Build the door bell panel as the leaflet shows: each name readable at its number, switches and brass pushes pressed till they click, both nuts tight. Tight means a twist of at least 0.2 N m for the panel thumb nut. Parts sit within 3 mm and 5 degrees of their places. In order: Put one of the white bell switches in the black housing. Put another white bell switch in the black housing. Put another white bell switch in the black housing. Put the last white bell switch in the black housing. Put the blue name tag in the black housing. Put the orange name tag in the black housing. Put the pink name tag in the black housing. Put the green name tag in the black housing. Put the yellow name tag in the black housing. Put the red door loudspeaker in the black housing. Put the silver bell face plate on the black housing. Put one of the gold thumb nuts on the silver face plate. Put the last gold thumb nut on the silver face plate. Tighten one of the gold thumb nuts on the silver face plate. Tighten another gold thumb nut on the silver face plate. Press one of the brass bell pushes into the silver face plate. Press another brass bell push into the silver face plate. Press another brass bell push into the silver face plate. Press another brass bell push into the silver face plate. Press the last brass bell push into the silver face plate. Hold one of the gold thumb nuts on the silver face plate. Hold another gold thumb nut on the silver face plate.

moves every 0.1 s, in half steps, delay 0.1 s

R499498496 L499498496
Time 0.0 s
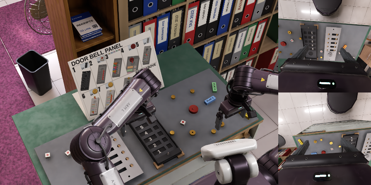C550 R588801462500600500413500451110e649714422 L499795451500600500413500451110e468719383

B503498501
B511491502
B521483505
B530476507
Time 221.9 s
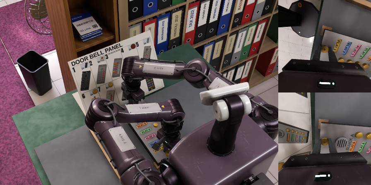C550 R493850521500600500566500425024e555757484 L531850457500600500434500575025e471749431

hold
hold
L500498498500508500500
L500498498500518500500
L500498498500522500500
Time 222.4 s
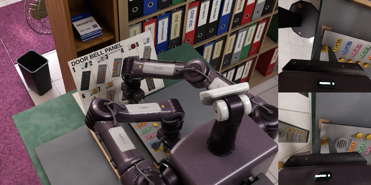C550 R493850521500600500566500425024e555756484 L531850457500600500440500580025e471749431

L500498498500522500500
L500498498500498500500
hold
hold
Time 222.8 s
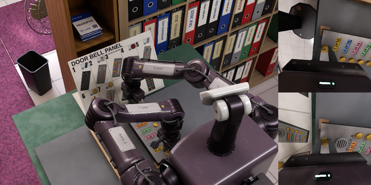C550 R493850521500600500566500425024e555756484 L531850457500600500440500580024e470749431

hold
hold
R503498495500500500516 L500498498500500500516
hold
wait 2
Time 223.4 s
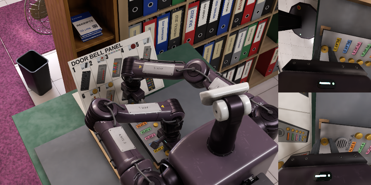C550 R493850521500600500566500425040e555756484 L531850457500600500440500580037e470749431

R503498497
L501500498
hold
R505494497 L503496497
R505474497 L501474498
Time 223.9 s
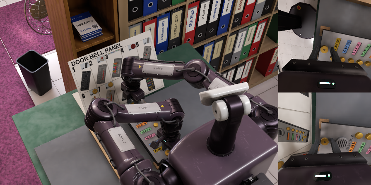C550 R493850521500600500566500425040e555756484 L531850457500600500440501580040e470749431

R505450497 L500450498
R516434496 L491436496e488452484
R528432497500500500530 L476434494500500502530e482434476
R552446503 L455446493e466444463
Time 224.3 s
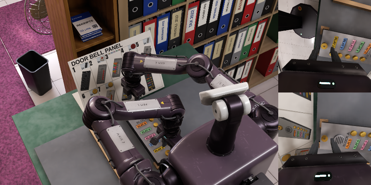C550 R495839521500600500566500425040e561747488 L529839456500600500440500580040e468739427

R575466504 L432464490500500500500e450466451
R597484507 L408484488e435484438
R605494509 L396496487e436494434
R598498506 L404500487e448498439
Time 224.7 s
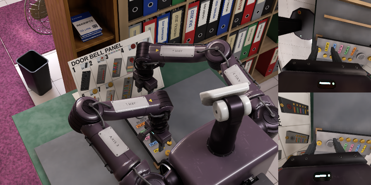C550 R513833522500600500566500425070e583741498 L512833455500600500440500580057e455734414

R581498504 L423498488e460498448
R558500502 L446498491e474496463
R535500501 L467500494
R516498500 L485500498
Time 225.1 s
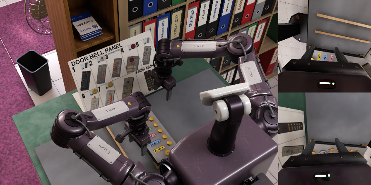C550 R528833524499600500566500425070e596740500 L497833453500600500440500580070e448733405

hold
hold
hold
L501498496
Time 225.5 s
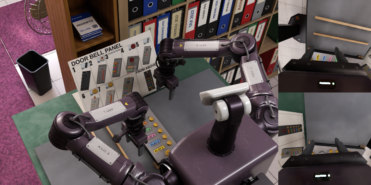C550 R529833524500600500566500425070e596740500 L496833453500600500440500580070e448733405

hold
hold
hold
hold
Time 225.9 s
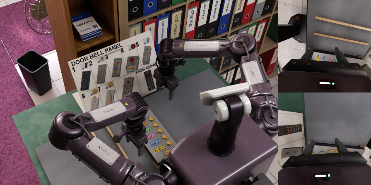C550 R529833524500600500566500425070e596740500 L496833453500600500440500580070e448733405

hold
hold
hold
hold
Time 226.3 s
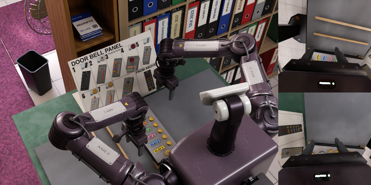C550 R529833524500600500566500425070e596740500 L496833453500600500440500580070e448733405

hold
hold
hold
hold
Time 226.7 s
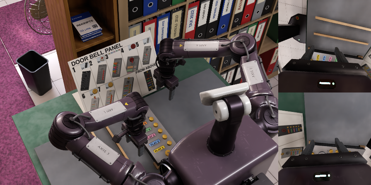C550 R529833524500600500566500425070e596740500 L496833453500600500440500580070e448733405

done
